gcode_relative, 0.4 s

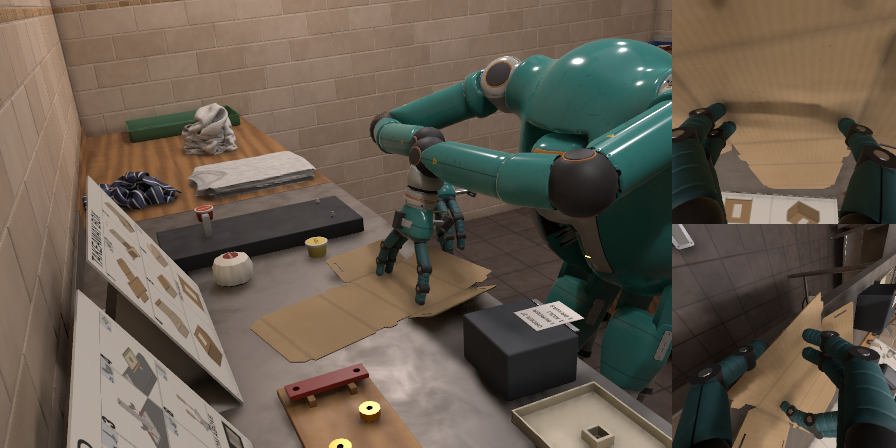R 358 -39 32, 21 63 -74, 23 71 67, 40, tips 0 -29 145, 12 28 146, -12 28 146. L 499 3 18, 29 -3 -96, 4 100 -2, 120, tips 0 70 144, 12 -70 145, -12 -63 147. Base. Camera 1003 915 542, -36 -86 -36, -90 42 -10

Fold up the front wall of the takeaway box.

T1 G91 G1 X25.4 Y-26.2 Z34.3 A3.4 B-0.8 C6.0 S39.9
T2 G91 G1 X0.0 Y0.0 Z0.0 A0.0 B0.0 C0.0 S104.8
T2 M100 (thumb) 0.0 1.6 0.0
T2 M100 (index) 0.0 -1.4 0.8
T2 M100 (middle) 0.0 -1.1 0.1
